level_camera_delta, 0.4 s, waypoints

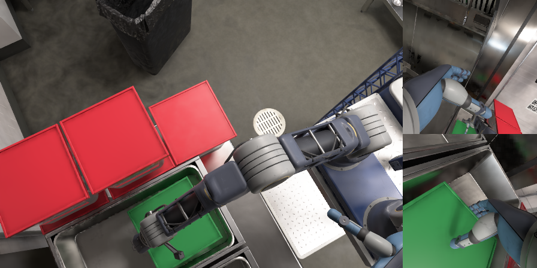R -143 1092 -51, 24 96 14, -83 27 -49, 75, tips 12 -4 104, 18 83 105, 3 83 105, -11 83 102. L 177 520 -37, -92 24 32, 34 7 94, 81, tips 13 10 103, 18 -89 104, 3 -89 105, -11 -90 102. Camera 1234, 0 97 25, 100 0 0

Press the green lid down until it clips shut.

R497490504500499500499t500500500i500500500m500500500r500500500 L500500499
